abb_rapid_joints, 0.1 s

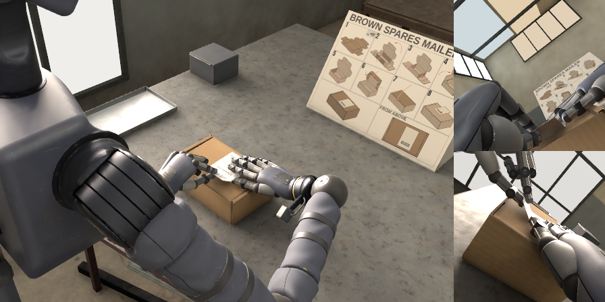R joints 25 31 -27 89 95 -75 -69, 482 -102 735, -2 42 -91, 2 91 42, 31, tips 55 104 74, 27 144 96, 4 155 100, -17 146 95, -40 123 85. L joints -4 12 -62 116 -91 -59 80, 415 -21 813, 88 -4 -47, -47 2 -88, 0, tips 16 -39 124, 17 -51 125, 6 -45 63, -10 -43 56, -22 -41 51. Torso joints 587. Base. Camera -195 -682 1565, 56 56 -61, 72 -70 1
T_ROB_R: MoveAbsJ [25.4,30.8,-27.0,88.9,95.3,-75.1,-69.0], vmax, fine, tool0;
T_ROB_R: g_MoveTo 30.9;
T_ROB_R: Set_thumb [55.2,103.9,74.2];
T_ROB_R: Set_index [27.1,144.4,96.1];
T_ROB_R: Set_middle [4.4,155.0,99.7];
T_ROB_R: Set_ring [-17.5,146.5,94.7];
T_ROB_R: Set_little [-39.9,122.9,85.3];
T_ROB_L: MoveAbsJ [-4.0,12.3,-62.1,115.9,-90.5,-59.4,80.0], vmax, fine, tool0;
T_ROB_L: g_MoveTo 0.0;
T_ROB_L: Set_thumb [15.9,-39.4,124.2];
T_ROB_L: Set_index [16.7,-50.6,125.4];
T_ROB_L: Set_middle [6.4,-44.6,62.8];
T_ROB_L: Set_ring [-10.4,-43.3,55.6];
T_ROB_L: Set_little [-21.8,-41.5,51.2];
Set_torso [587.4];
Set_base [0.0,0.0,0.0];

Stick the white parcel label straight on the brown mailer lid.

T_ROB_R: MoveAbsJ [25.3,30.6,-27.4,88.3,94.7,-75.0,-69.2], vmax, fine, tool0;
T_ROB_R: g_MoveTo 29.4;
T_ROB_R: Set_thumb [54.9,103.9,74.3];
T_ROB_R: Set_index [26.1,141.4,99.1];
T_ROB_R: Set_middle [4.1,152.5,102.7];
T_ROB_R: Set_ring [-17.5,144.5,97.7];
T_ROB_R: Set_little [-39.9,122.2,85.8];
T_ROB_L: MoveAbsJ [-4.0,12.3,-62.1,115.9,-90.5,-59.4,79.9], vmax, fine, tool0;
T_ROB_L: Set_thumb [17.6,-47.3,121.8];
T_ROB_L: Set_index [17.7,-43.8,123.1];
T_ROB_L: Set_middle [6.4,-44.7,62.7];
T_ROB_L: Set_ring [-10.7,-43.7,55.3];
T_ROB_L: Set_little [-21.0,-40.6,51.9];
Set_base [0.0,0.1,0.0];
